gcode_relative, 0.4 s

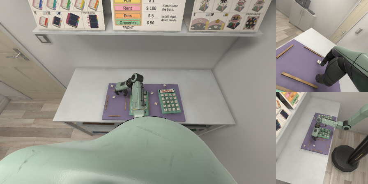R 509 312 934, -3 8 -100, -16 98 8, 21, tips 20 29 149, 20 84 151, 8 53 89, -13 48 80. Base. Camera 95 22 1754, 50 16 -85, 31 -95 0

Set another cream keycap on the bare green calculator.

G91 G1 X-2.3 Y54.1 Z-23.5 A0.1 B-0.1 C-3.2 S20.9
